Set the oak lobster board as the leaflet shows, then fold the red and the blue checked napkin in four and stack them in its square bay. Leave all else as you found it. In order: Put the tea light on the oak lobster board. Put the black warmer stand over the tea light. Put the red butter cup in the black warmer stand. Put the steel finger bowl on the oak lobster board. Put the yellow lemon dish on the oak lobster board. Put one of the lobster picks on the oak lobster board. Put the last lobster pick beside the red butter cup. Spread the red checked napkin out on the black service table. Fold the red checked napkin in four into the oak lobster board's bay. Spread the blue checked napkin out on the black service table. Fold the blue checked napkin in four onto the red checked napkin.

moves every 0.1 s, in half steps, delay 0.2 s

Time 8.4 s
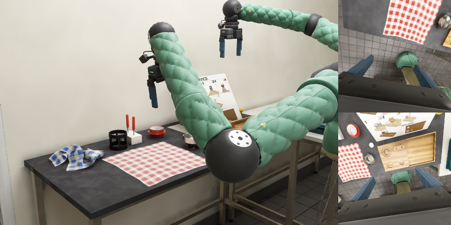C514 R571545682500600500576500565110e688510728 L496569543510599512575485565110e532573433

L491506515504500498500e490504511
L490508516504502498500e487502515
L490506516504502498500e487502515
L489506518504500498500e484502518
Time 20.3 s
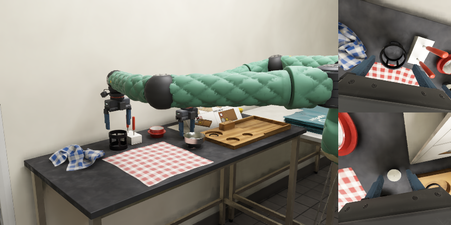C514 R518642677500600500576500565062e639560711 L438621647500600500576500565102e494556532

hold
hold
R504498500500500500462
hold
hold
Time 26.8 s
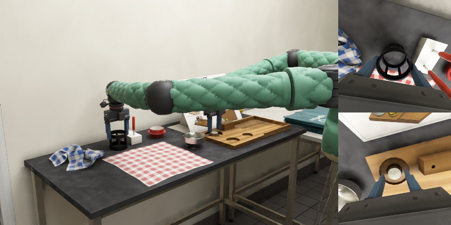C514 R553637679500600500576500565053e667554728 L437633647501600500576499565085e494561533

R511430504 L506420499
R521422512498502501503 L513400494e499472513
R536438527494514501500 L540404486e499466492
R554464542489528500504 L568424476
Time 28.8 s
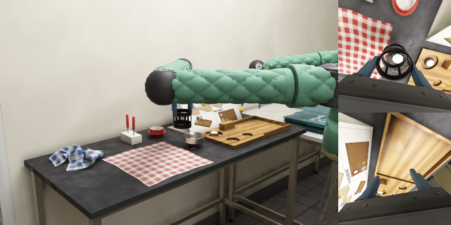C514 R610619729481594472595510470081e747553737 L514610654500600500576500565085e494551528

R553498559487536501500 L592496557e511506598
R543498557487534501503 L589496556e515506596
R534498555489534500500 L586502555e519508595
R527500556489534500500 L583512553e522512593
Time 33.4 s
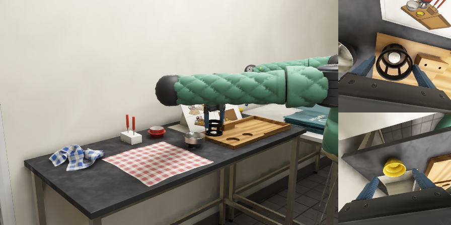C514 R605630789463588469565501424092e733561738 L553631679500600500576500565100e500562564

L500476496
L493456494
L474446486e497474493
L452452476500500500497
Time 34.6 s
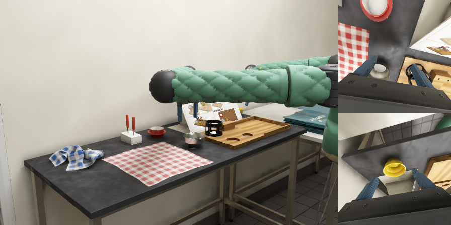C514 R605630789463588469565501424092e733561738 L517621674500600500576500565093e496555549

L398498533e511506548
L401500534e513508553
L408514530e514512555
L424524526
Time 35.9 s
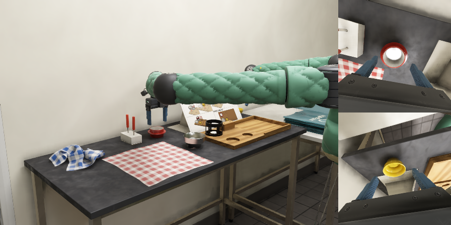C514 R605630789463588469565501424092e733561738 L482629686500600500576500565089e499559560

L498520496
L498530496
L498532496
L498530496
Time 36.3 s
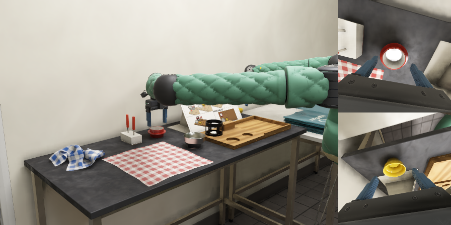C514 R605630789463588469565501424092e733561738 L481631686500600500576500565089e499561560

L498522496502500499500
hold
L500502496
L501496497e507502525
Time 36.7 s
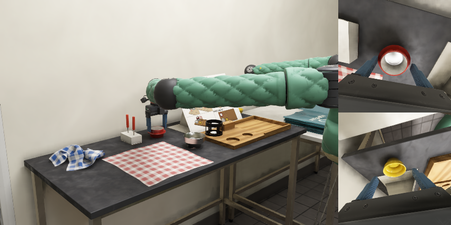C514 R605630789463588469565501424092e733561738 L481638686500600500576500565089e499564560

L501498497500500500469
L499496498
hold
hold
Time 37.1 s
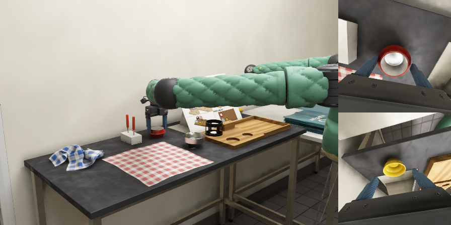C514 R605629789463588469565501424092e733561738 L481638686500600500576500565089e499564560

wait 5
L501496497
hold
hold
L500474496
L500450496
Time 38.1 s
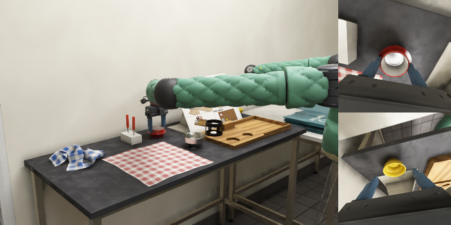C514 R605630789463588469565501424092e733561738 L481639686500600500576500565071e499564560

L501422497
L505404498e503466516
L518392496e502456514
L537400494
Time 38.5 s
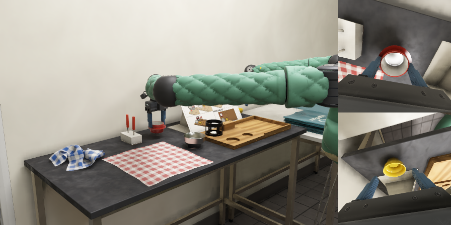C514 R605630789463588469565501424092e733561738 L481630686500600500576500565071e499560559

L564422491
L589448488500498500500
L603474486e502494510
L611486487e503496512
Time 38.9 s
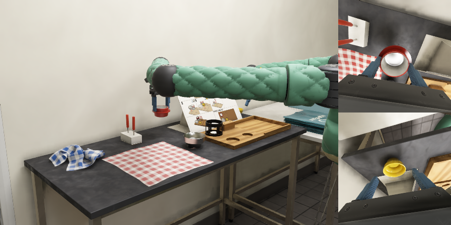C514 R605630789463588469565501424092e733561738 L489610685500600500576500565071e498551557

L611496487
L612500487
L614500486
L613496488
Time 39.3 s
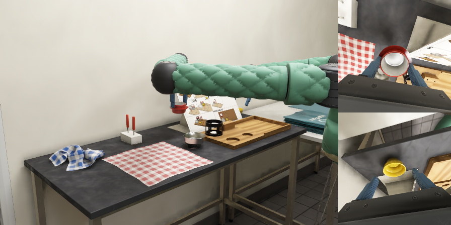C514 R605629789463588469565501424092e733561738 L512606683499600501576500565071e497549556

L615496488e508502533
L608500486
L595514488
L581530490
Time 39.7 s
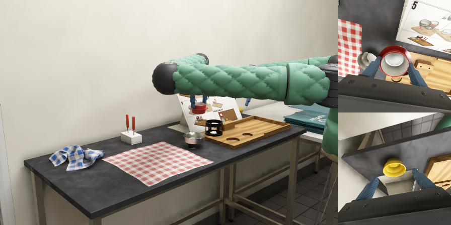C514 R605630789463588469565501424092e733561738 L536607681499600501576500565071e498549559

L545536493
L515536495
L501522497
hold
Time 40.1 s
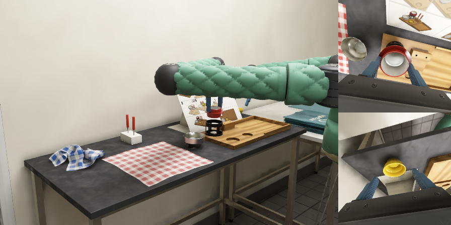C514 R605630789463588469565501424092e733561739 L553612679499600500576500565071e499552563

hold
hold
hold
L498502496
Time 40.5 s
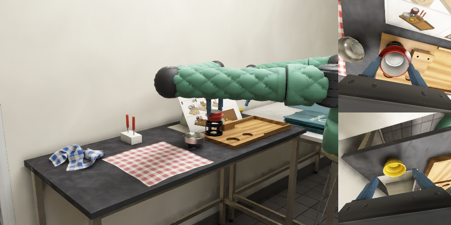C514 R605630789463588469565501424092e733561738 L553615679500600500576500565071e500554564

L498506496
L500508496
L501508497e505504515
Re474508501 L501510497
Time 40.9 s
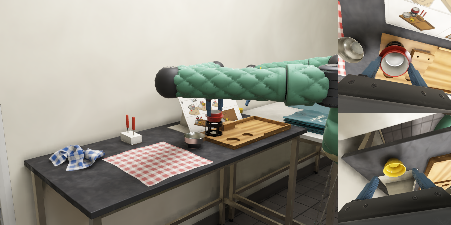C514 R605630789463588469565501424092e733561738 L553616679500600500576500565071e499555564

L501508497e503512512
Re472502502 L501506497
L500512496e503522512
Re472500502 L497502499
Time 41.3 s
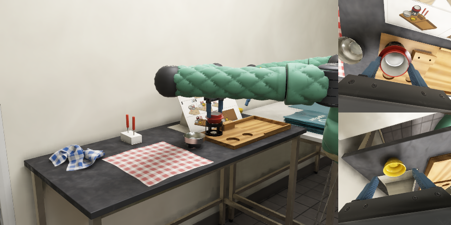C514 R605629789463588469565501424092e733561738 L553618679500600501576500565071e500554564

L500514496e503522512
Re474502501 L499504498
L502514495e503520512
R499490498e472500502 L499502498
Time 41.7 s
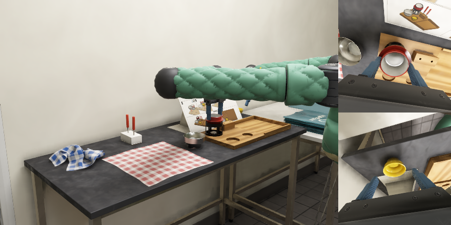C514 R605629789463588469565501424092e733561739 L553621679500600501576500565071e500555564

L502510495e504522509
Le503512512
Re473514503
hold
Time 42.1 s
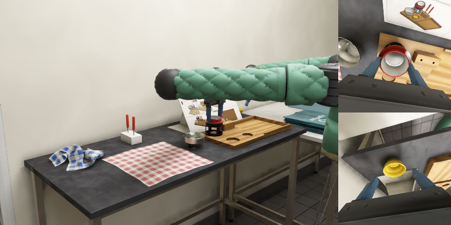C514 R605629789463588469565501424092e733560738 L553623679500600501576500565071e500556564

R499494498 L499498498
hold
hold
hold
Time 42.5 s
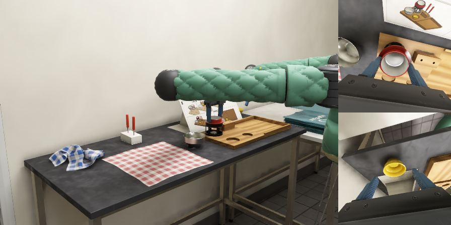C514 R605630789463588469565501424092e733561739 L553624679500600500576500565071e500557564

hold
hold
L500498496500500500515
hold
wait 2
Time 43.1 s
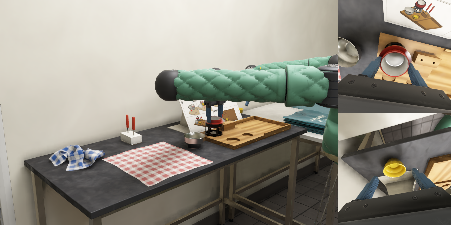C514 R605630789463588469565501424092e733561739 L553624679500600500576500565077e500557564

L499490498
L499472498
L493458490500498500505
L473458464
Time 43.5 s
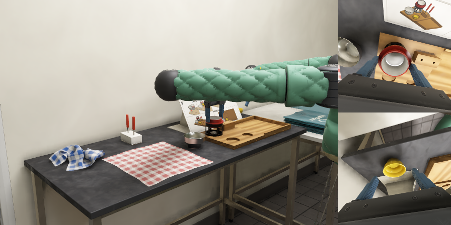C514 R605630789463588469565501424092e733561739 L553623679500600500576500565086e500557564

R500496496 L451466439500500500507
L436482421e482494420
L427494412500500500507
L427498410
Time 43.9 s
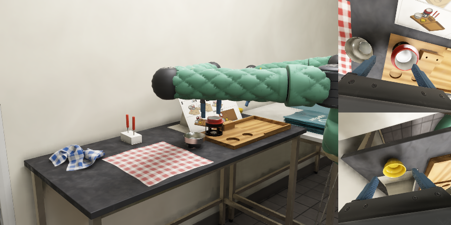C514 R605630789463588469565501424092e733561739 L546616670500600500575500566098e497554555

L431506415497500499505
L442524430e495512430
L457540449
L479544472500500500500
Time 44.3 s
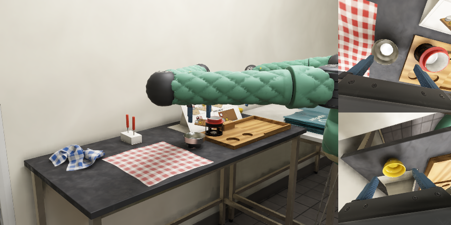C514 R605630788463588469565501424092e733561739 L531617652500600500575500566110e494554533

L495538489
L501520497
hold
hold
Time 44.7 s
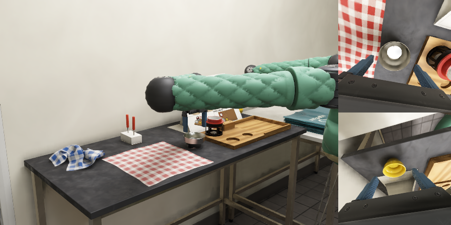C514 R605630789463588469565501424092e733561739 L526626647500600499576500565110e494557525

hold
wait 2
L500498500
hold
hold
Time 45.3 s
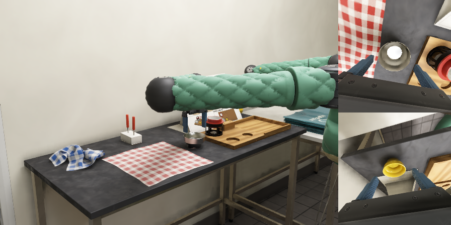C514 R605630789463588469565501424092e733561739 L526626647500600500575500566110e494558525

L501512497
L499528498
L499538498
L499540498
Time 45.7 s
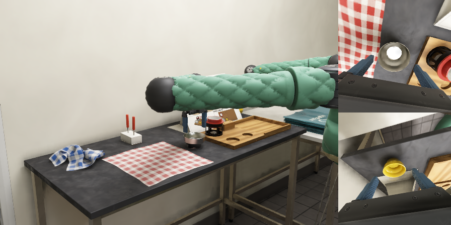C514 R605630789463588469565501424092e733561739 L526627648500600500575500566110e494558526

L501532497503500501500e501516513
L501526497e500508511
L501514497e501506517
Le501510513
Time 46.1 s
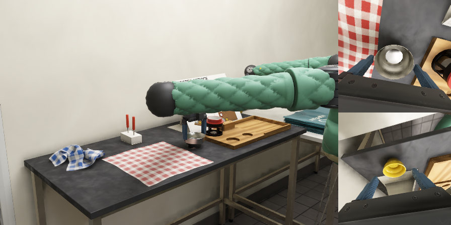C514 R605630789463588469565501424092e733561739 L526635648500600500575500566110e494562526

Re475514503 L502498499500500500500
L501496497500500500476e501504517
hold
hold
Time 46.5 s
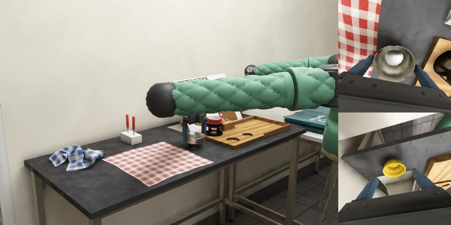C514 R605630789463588469565501424092e733561739 L526637648500600501575500566110e494562526

hold
hold
hold
L501480497
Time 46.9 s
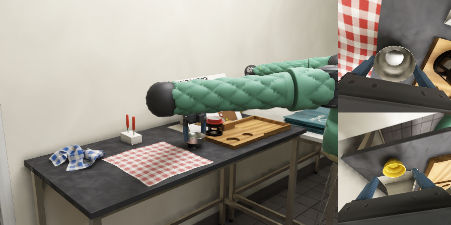C514 R605630789463588469565501424092e733561739 L526637648500600500575500566099e494562526

L505460496
L522440486
L543436474
L571452468
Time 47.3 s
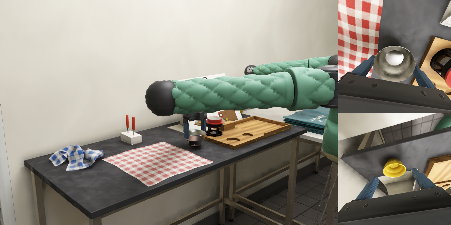C514 R605630789463588469565501424092e733561739 L527632647500600500575500566099e494560526

L592480471e499498518
L603492495e501502550
Re478518501 L604494521e506504581
L600496541e507506602
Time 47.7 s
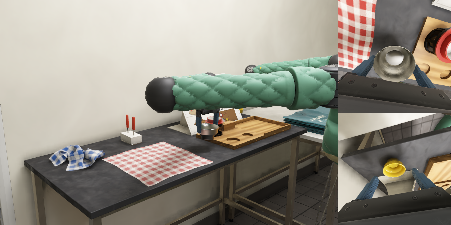C514 R606630788463588469565501424092e733561739 L543624642499600501575500566099e494557525

Re478512501 L595496549
L588498550499502498500e516514604
L577506544e519522595
L549528522e515532561
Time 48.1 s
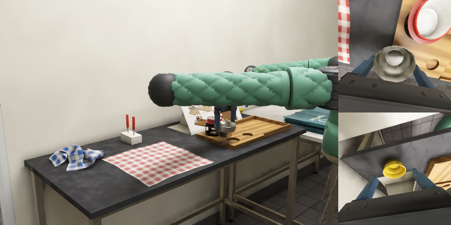C514 R605630789463588469565501424092e733563738 L564623651500600500576500566099e495557543

L516528506e507524525
L499516498
hold
hold
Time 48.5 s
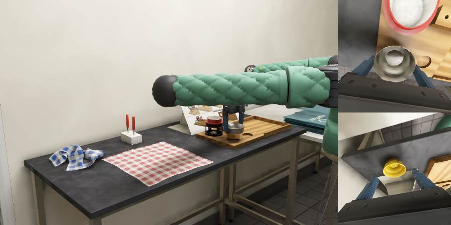C514 R605630789463588469565501424092e733562738 L572629656500600500576500565099e498561555

hold
hold
L501502497
L499506498
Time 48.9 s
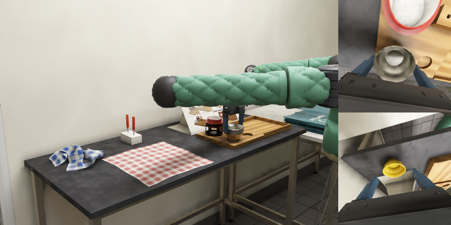C514 R606630789463588469565501424092e733562738 L573629656500600500576500565099e498561555

L499508498
L499508498
L501508497
L501508497
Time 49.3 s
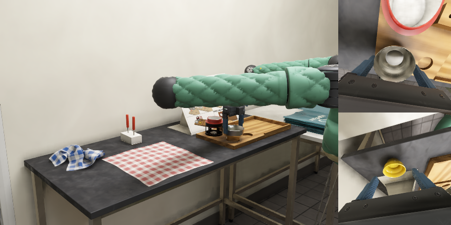C514 R605630789463588469565501424092e733562738 L572631656500600500576500565099e498562555

L501510497
L499510498
hold
L501500497
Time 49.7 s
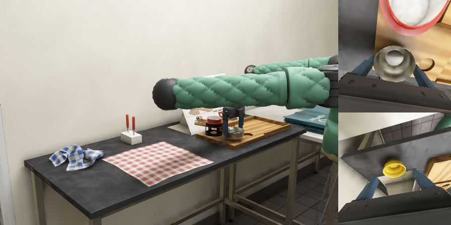C514 R605630789463588469565501424092e733562738 L573634656500600500576500565099e498564556

hold
hold
R495510494 L500496496500500500510
R487524491 L498498496
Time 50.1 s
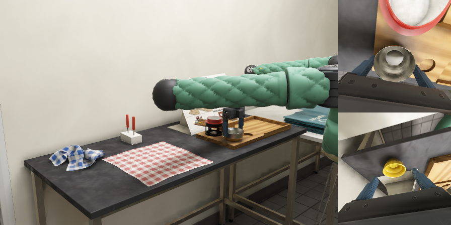C514 R605630789463588469565501424092e733562738 L573634656500600500576500565099e498564556

R483532486499500498500 L499498498
R483530486
R484528485
R490522487
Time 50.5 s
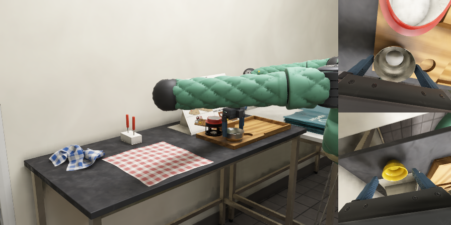C514 R603636787464588468565500424092e731564738 L572634656500600500576500565109e498564555

R496512491
hold
hold
R498494496500500500466
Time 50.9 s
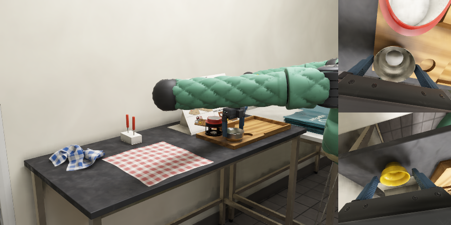C514 R601641785464588469565500424092e729567738 L573634656500600500576500565109e498564556

hold
hold
R501496497
hold
hold
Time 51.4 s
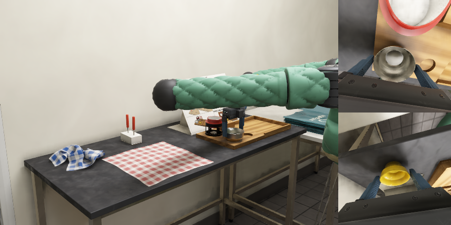C514 R601640785464588468565500424073e729567738 L572634656500600500576500565109e498564556

L501494497
L501482497
L499470498
L499466498
L501468497
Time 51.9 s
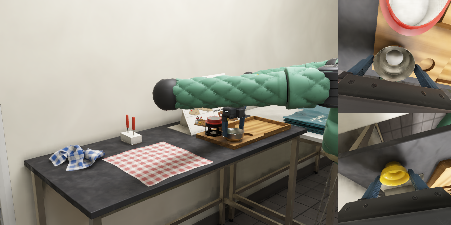C514 R601640785464588468565500424072e729567738 L573633656500600500576500565109e498564556

L500480496
L498492496
hold
hold
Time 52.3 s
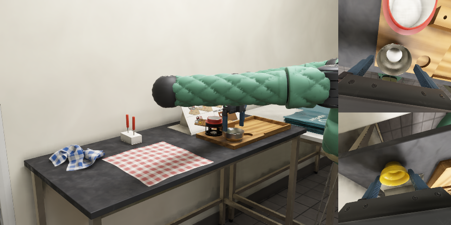C514 R601640785464588468565500424072e729567738 L573627656500600500576500565109e498561555

R501476497 L501478497e501488508
R505454496 L499454498
R515432484 L493430499
R530426465 L479418498500500500493
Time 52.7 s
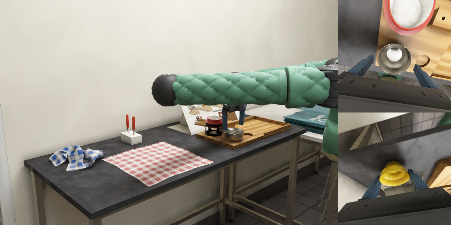C514 R601638785464588468565500424072e729566738 L572625657500600500576500565109e497560555

R545446438e555476495 L448426501
R558478419 L419450506500500500485
R562494409 L399472510
R557498406 L395486510500500500493e496494471
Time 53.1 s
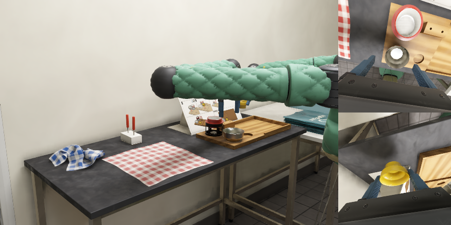C514 R609626776463588469565500424072e740560738 L564610657500600500576500565095e497552552

R544500399 L393494511e496498477
R531498389e520496495 L390494510501500502493e497500479
R511496388e522504495 L394496508e497502488
R497500387e505512498 L392496509500498500493e500506491
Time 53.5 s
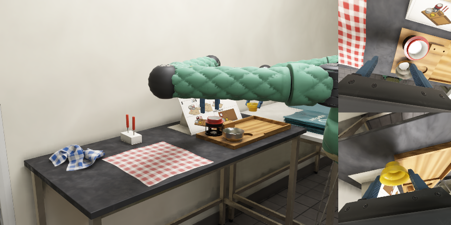C514 R619626756464588469565500424072e758558734 L542607660501600500576500565081e495550543

R483494389e488506503 L391490512e500502500
R473498391e473504508 L395494510501500502493e501504502
R463498394e459504512 L396494512e501504508
R459498394e449506514 L395494510501500502493e501504513
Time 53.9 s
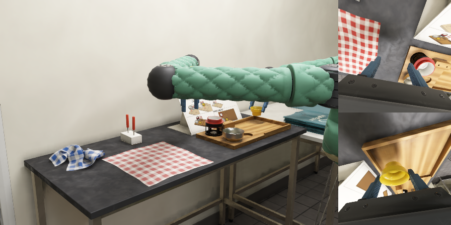C514 R618626732464588469565500424072e763558733 L519606663501600499576500565067e495550538

R457496394e441504516 L395494510e501506517
R457496394e437502515 L393494511501500502493e503504525
R456496397 L395494510e503502527
R458496396 L395494510501500502493
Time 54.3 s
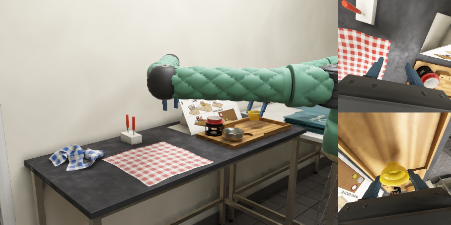C514 R609626710464588469565500424072e755557735 L496606666501600500576500565053e494550538

R458496398 L398494511
R458496398 L398494511501500502492
R462502405e418506508 L399494510
R467510416501500502500e424508506 L400496512501500502494
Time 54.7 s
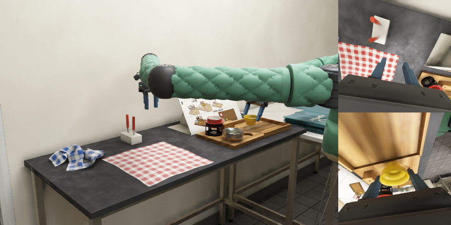C514 R599626688464588469565500424072e742558738 L472605668501600500576500565038e495550542

R480522445e442512502 L405500512
R495530480500500500500e474522501 L419512510
R501516497 L452518506
R504506498 L486526504
